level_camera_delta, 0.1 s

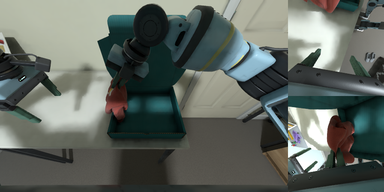R -97 230 252, -54 84 0, 84 54 0, 7. L -313 250 182, 0 100 1, 0 1 -100, 93. Base. Head 0 49. Camera 425, 0 75 66, 100 0 0

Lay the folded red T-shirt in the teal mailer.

R510511500500500503499 L500500500500500500500 B500500500
